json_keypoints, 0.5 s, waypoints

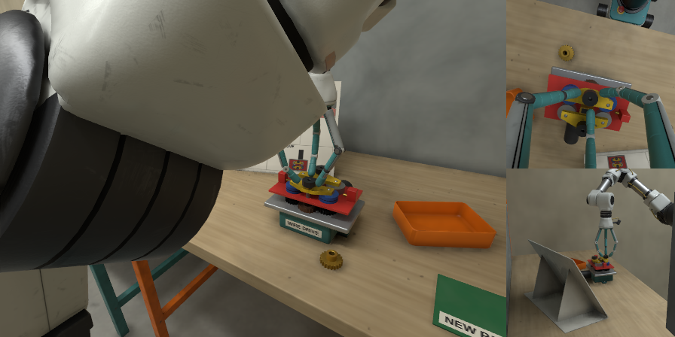R 451 -166 955, 0 0 -100, 33 94 0, 35, tips 0 -25 199, 20 12 199, -21 12 199. Base. Camera -4 -348 1205, 74 52 -42, 55 -83 -5
{"arm": {"points": [451.3, -166.5, 1075.5, 442.2, -192.6, 955.5, 460.3, -140.2, 955.5], "thumb": [0.0, -25.0, 199.2], "index": [20.4, 11.5, 198.8], "middle": [-20.7, 11.9, 198.9]}, "base": [0.0, 0.0, 0.000]}

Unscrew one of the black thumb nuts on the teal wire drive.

{"arm": {"points": [451.7, -167.1, 1067.9, 444.8, -187.2, 947.9, 458.9, -146.6, 947.9], "thumb": [0.0, -17.8, 199.8], "index": [19.0, 10.7, 199.5], "middle": [-11.5, 7.3, 199.6]}}
